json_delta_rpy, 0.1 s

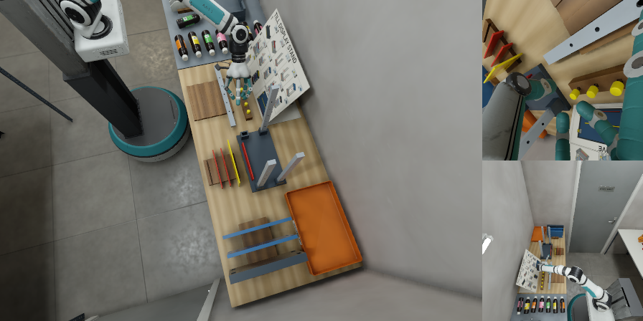R 601 -438 115, -13 -57 -81, 99 -3 -14, 36, tips 0 -26 147, 110 -36 131, 15 22 146, -15 21 147, -112 -37 129. Base. Camera 422 -1014 1026, 11 29 -95, 96 -27 3

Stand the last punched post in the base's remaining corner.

{"arm": {"position": {"x": -9.1, "y": 16.5, "z": -10.0}, "rotation": {"roll": 6.1, "pitch": -1.3, "yaw": -0.2}}}
